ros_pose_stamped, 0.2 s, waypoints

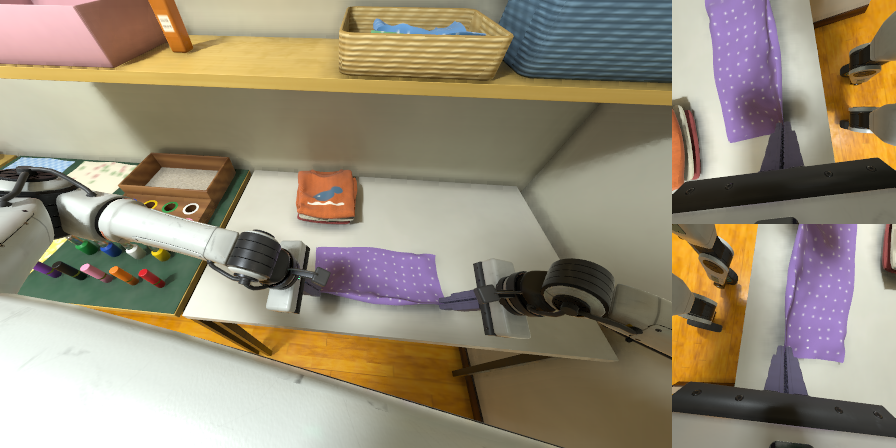R 379 -192 828, 17 29 -94, 97 14 21, 2. L 334 120 828, 23 -21 -95, -97 -14 -20, 2. Base. Head 14 52. Camera 143 18 1361, 60 15 -79, 24 -97 0
right_pose: {position: {x: 0.3790, y: -0.1921, z: 0.8275}, orientation: {x: -0.636, y: -0.753, z: -0.166, w: 0.029}}
right_gripper: {position: 0.0025}
left_pose: {position: {x: 0.3345, y: 0.1196, z: 0.8282}, orientation: {x: 0.737, y: -0.657, z: 0.157, w: 0.002}}
left_gripper: {position: 0.0025}
base: {forward: 0.0000, left: 0.0000, turn_left: 0.000}
head: {pan: 0.245, tilt: 0.906}

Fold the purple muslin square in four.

right_pose: {position: {x: 0.3870, y: -0.1911, z: 0.8485}, orientation: {x: -0.636, y: -0.754, z: -0.165, w: 0.029}}
right_gripper: {position: 0.0000}
left_pose: {position: {x: 0.3425, y: 0.1206, z: 0.8492}, orientation: {x: 0.737, y: -0.657, z: 0.156, w: 0.002}}
left_gripper: {position: 0.0004}
base: {forward: 0.0001, left: 0.0000, turn_left: 0.000}
